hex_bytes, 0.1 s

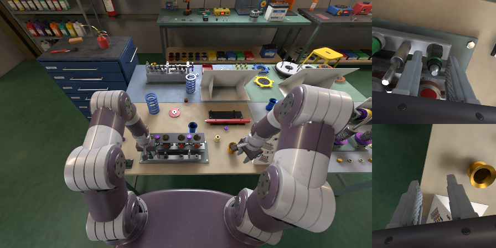R 288 668 310, 0 100 -1, -41 0 91, 38. L -210 764 375, 0 100 -1, -100 0 -1, 35. Base. Head 0 52. Camera 1604, 0 79 61, 100 0 0

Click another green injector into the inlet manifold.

80080080080080080099C80380C6E8800800800A20800800800800800
